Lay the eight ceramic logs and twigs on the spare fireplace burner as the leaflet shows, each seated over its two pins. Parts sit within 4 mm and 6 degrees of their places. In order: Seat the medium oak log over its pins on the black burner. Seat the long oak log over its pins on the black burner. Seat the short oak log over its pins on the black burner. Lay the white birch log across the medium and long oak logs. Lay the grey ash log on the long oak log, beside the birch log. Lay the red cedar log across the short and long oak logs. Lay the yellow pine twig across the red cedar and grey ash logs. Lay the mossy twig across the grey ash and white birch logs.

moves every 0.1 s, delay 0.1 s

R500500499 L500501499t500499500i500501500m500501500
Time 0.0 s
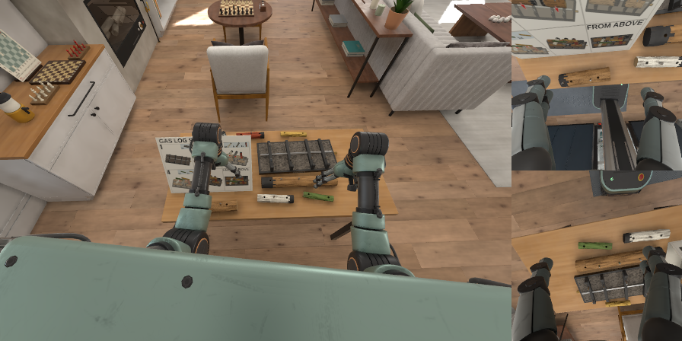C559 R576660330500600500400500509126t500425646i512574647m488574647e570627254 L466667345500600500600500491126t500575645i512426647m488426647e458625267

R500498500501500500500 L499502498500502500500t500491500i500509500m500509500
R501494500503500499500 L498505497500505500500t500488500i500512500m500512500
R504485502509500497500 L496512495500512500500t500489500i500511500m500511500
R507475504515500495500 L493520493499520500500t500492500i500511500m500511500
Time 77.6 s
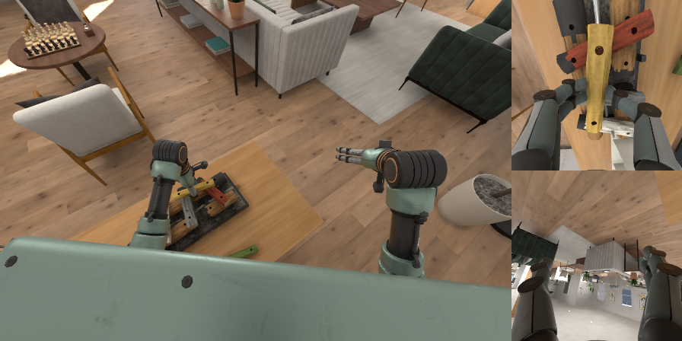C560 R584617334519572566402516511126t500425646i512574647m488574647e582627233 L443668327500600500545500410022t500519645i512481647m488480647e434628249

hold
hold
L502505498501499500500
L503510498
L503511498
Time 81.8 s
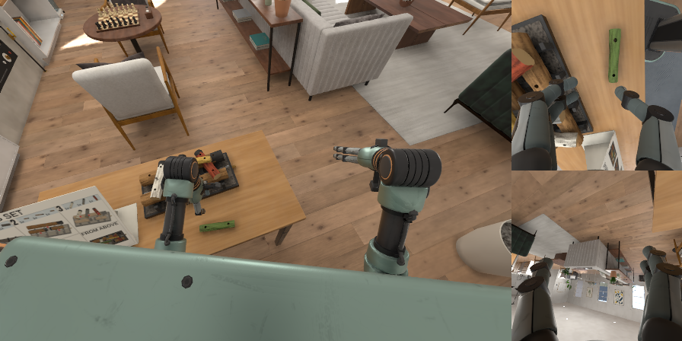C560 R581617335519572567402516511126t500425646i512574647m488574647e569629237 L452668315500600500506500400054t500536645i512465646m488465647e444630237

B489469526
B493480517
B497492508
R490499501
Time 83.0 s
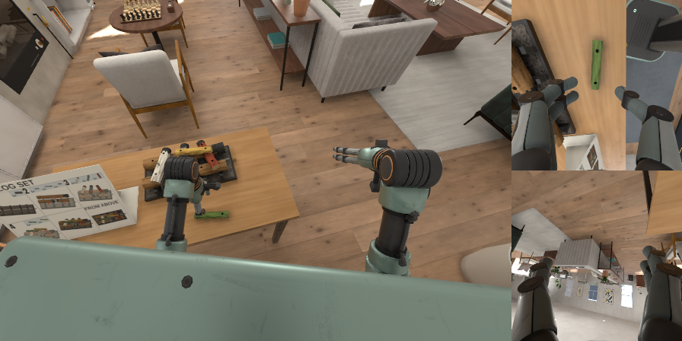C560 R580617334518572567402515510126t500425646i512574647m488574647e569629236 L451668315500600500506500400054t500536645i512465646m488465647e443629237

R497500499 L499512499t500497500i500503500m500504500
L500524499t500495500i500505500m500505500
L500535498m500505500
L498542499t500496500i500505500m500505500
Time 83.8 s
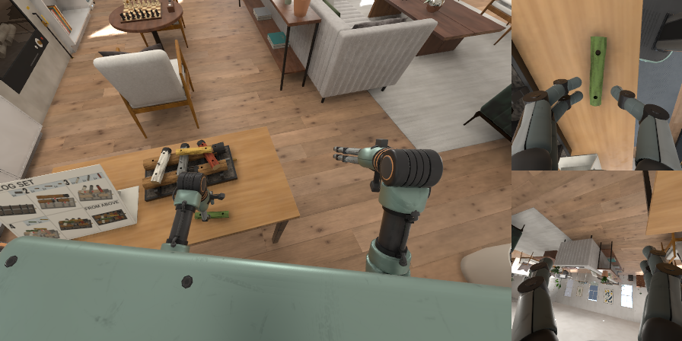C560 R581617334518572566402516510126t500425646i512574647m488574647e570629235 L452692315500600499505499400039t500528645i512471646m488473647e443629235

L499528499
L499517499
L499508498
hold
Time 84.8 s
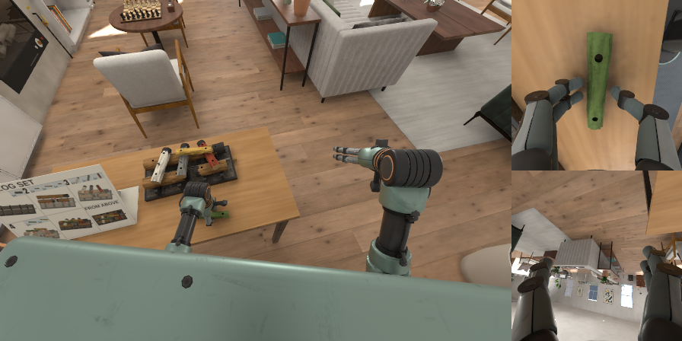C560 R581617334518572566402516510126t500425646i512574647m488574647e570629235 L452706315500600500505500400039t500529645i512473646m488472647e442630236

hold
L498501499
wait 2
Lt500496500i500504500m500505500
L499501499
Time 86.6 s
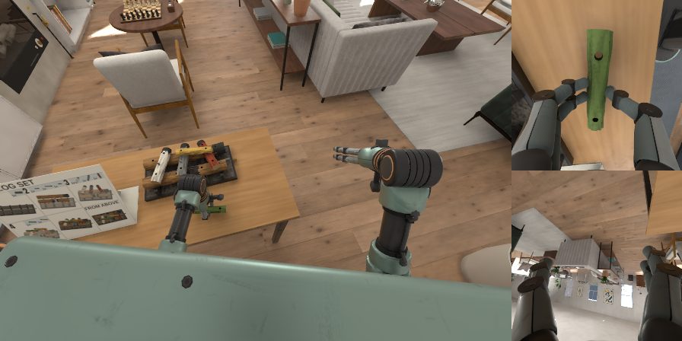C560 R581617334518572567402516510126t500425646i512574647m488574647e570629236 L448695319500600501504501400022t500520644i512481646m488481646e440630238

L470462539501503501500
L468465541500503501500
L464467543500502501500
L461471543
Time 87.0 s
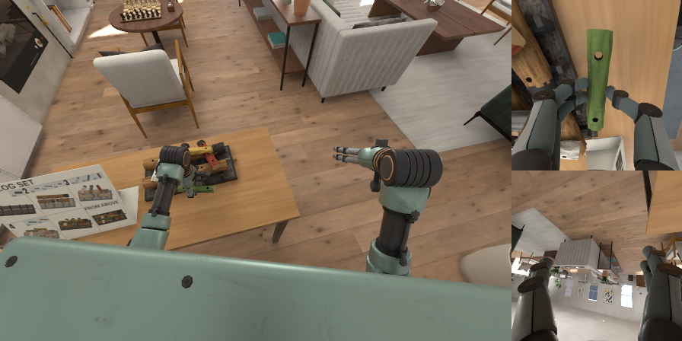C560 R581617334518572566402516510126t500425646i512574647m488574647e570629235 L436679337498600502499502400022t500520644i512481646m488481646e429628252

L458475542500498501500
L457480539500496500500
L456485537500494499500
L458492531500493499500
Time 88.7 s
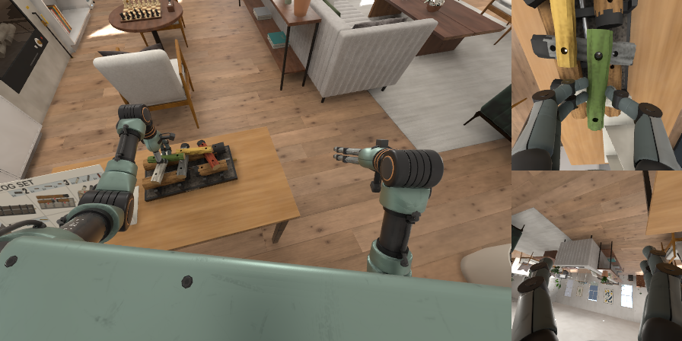C560 R581617334518572566402516510126t500425646i512574647m488574647e571629235 L404668365500600500512500401022t500520644i512481646m488481646e411610284

L499510498500501499500
L499511498
L499510498
L499510498
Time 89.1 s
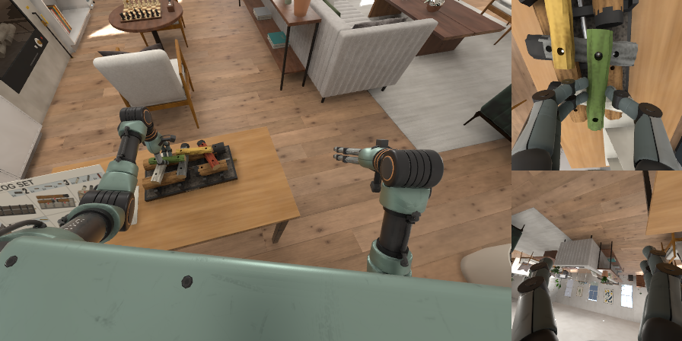C560 R581617334518572566402516510126t500425646i512574647m488574647e571629235 L404671365501600500511499401022t500520644i512481646m488481646e411610284

L499510498
L499509498
L499506499
hold
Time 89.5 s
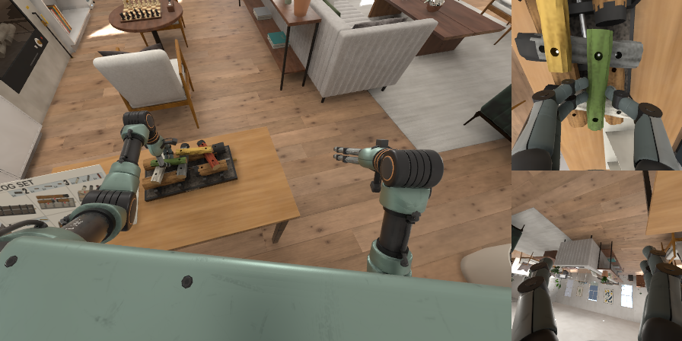C560 R581617334518572566402516510126t500425646i512574647m488574647e571629235 L404676365501600500511500401022t500520644i512481646m488481646e412611284

L499501498
hold
hold
Lt500485495i500513496m500512496
L499500498t500499500i500501500m500501500
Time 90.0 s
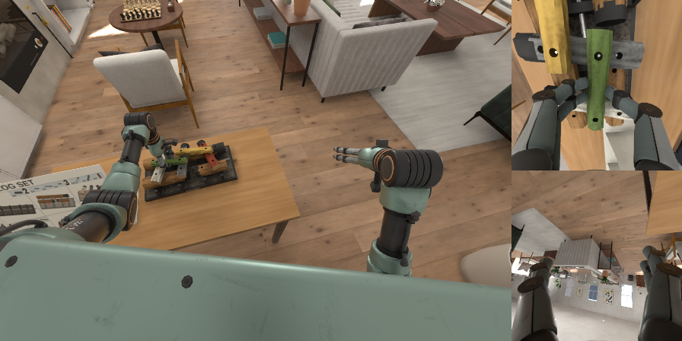C560 R581617334518572566402516510126t500425646i512574647m488574647e570629235 L404676365501600500511500401022t500520644i512481646m488481646e412611285

L499497498t500501500i500499500m500499500
L499493498t500502500i500497500m500497500
L498482498t500503500i500496500m500496500
L498472495t500508500i500491500m500491500
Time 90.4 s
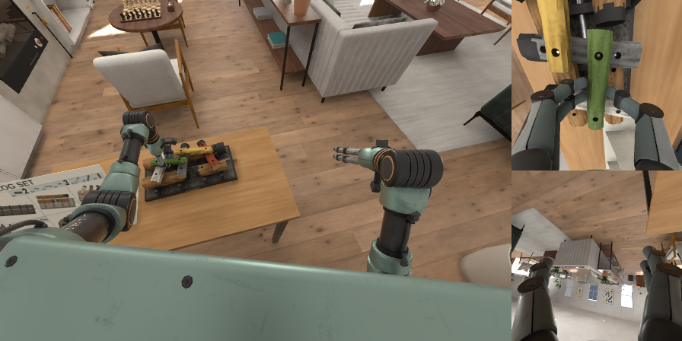C560 R581617334518572566402516510126t500425646i512574647m488574647e570629235 L404674365501600500511499401027t500523645i512478647m488479647e412611284

L497465487500499499500t500514500i500486500m500486500
L496463479500498499500
L495465474
L495469473500500500500
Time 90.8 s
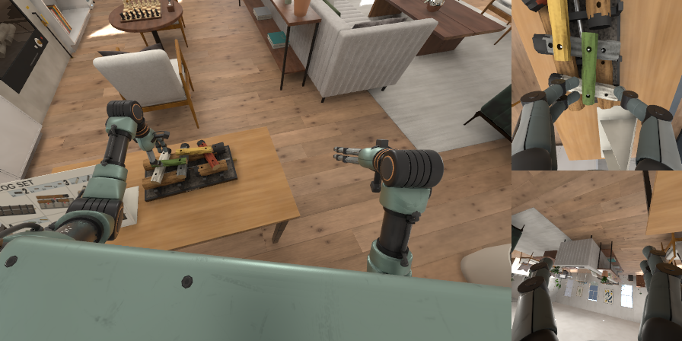C560 R581617334518572566402516510126t500425646i512574647m488574647e570629235 L403658359501600500513500401052t500535645i512466647m488466647e406611279

L496476477
L497483483499501500500
R498500500 L498490490
L498495495
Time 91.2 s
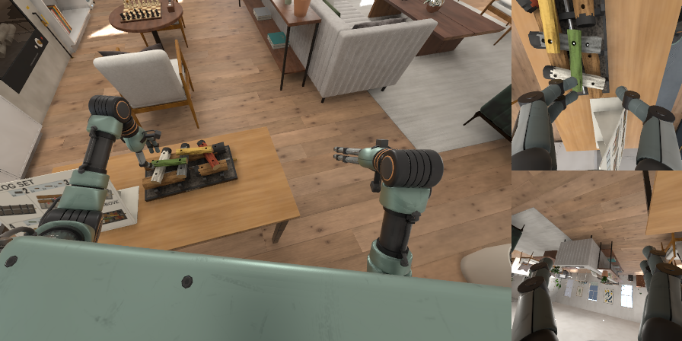C560 R581617334518572567402516510126t500425646i512574647m488574647e571629235 L403648351500600500511500401056t500537645i512464647m488464647e397609272

hold
L498500498
hold
hold
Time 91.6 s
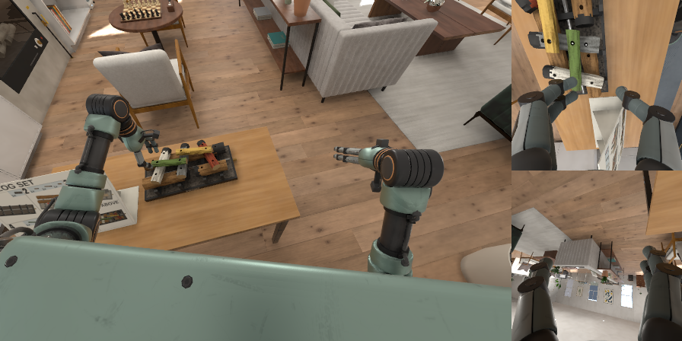C560 R581617334518572566402516510126t500425646i512574647m488574647e571628235 L403647350501600499511499401056t500537645i512464647m488464647e396609271

hold
hold
L498501498
hold
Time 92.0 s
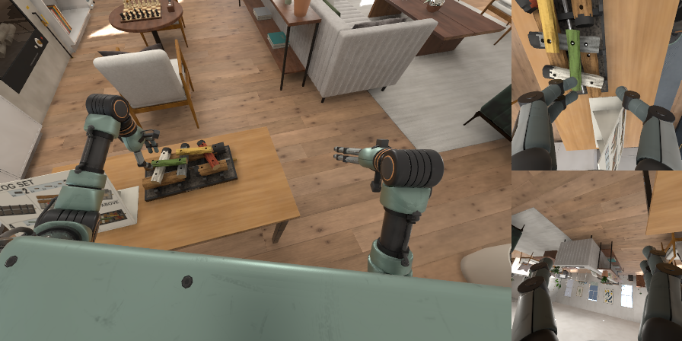C560 R581617334518572566402516510126t500425646i512574647m488574647e571629235 L403647350501600499511499401056t500537645i512464647m488464647e396609271

hold
hold
hold
hold
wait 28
done
